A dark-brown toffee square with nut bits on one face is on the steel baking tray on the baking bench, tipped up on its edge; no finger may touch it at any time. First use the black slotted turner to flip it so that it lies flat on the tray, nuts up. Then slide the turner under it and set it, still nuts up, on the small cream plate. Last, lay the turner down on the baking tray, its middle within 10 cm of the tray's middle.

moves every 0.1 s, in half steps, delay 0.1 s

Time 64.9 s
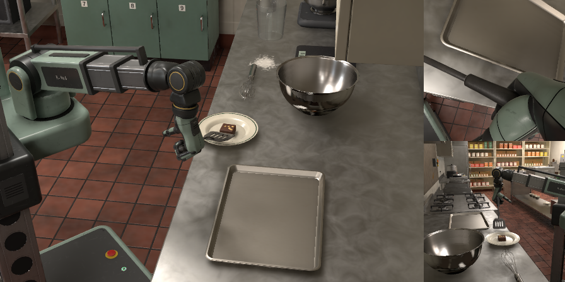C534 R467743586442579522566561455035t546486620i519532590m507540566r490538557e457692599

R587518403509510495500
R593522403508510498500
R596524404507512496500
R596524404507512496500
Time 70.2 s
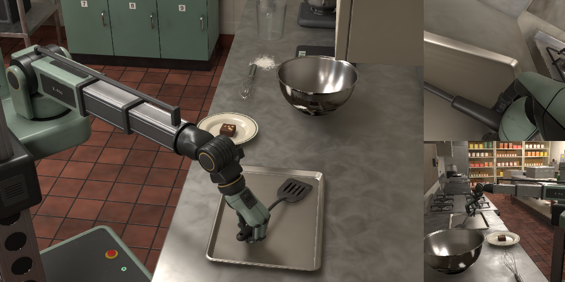C534 R512770541491599511578514439008t515527625i520549621m504550620r489545614e475716567

Rt500497500i501518503m500517504r498526507
Rt500492500i500513501m500513501r499523502
Rt500491500i500510500m500510500r500511500
Rr500502499
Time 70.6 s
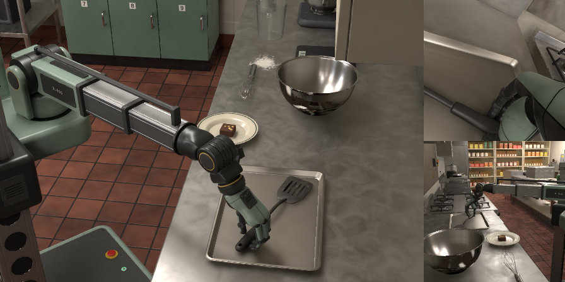C534 R512770541491599511578514439032t515523625i521571626m504571626r487578623e475716567

Rr501496499
hold
Rr500498500
hold
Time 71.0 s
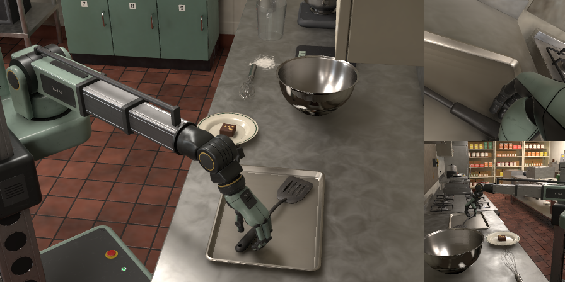C534 R512770541491599511578514439041t515518625i521575625m504575625r487576622e475716567

hold
R501482502t500497500i500503500m500503500r500503500
R501464502t500493500i500507500m500507500r500507500
R499440503t500490500i500510500m500509500r500510500
R495424506t500490500i500510500m500510500r500510500
R483408518
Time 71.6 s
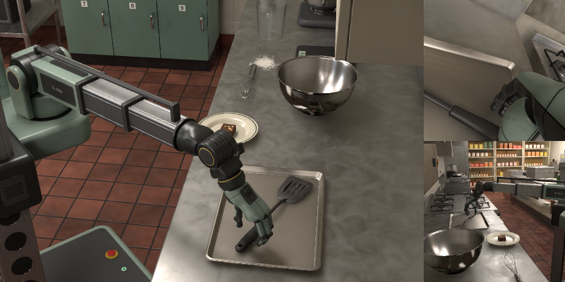C534 R512762541491599511578514439060t515509625i521585625m504585625r487585622e474710567

R466398532
R450396547
R439398557
R439410557
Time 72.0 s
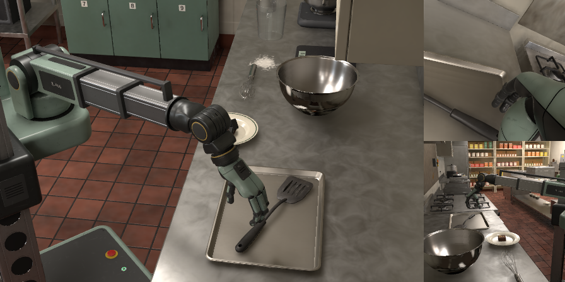C534 R506747546491599511578514439067t515506625i521588625m504588625r487588622e467695573

R443422552
R456440539
R468456531
R483474518
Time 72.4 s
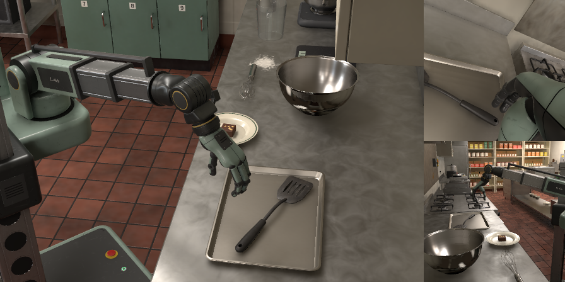C534 R496734555491599511578514439067t515506625i521588625m504588625r487588622e459686580

R493488511
hold
R501498502
R501498502
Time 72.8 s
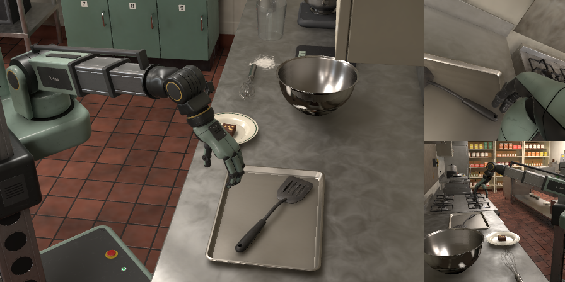C534 R495733556491599511578514439067t515506625i521588625m504588625r487588622e458685581

hold
hold
hold
hold
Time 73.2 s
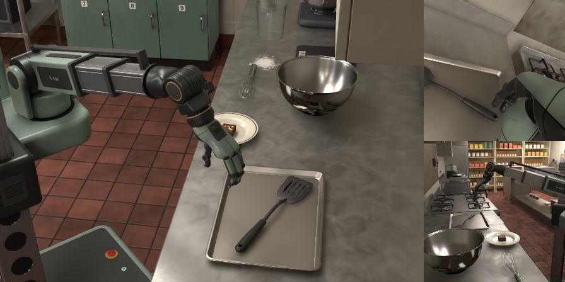C534 R495733556491599511578514439067t515506625i521588625m504588625r487588622e458685581

hold
hold
hold
hold
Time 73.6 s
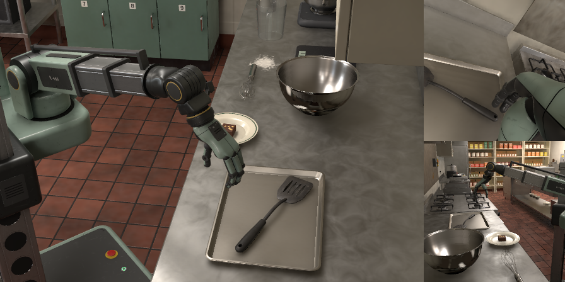C534 R495733556491599511578514439067t515506625i521588625m504588625r487588622e458685581

done
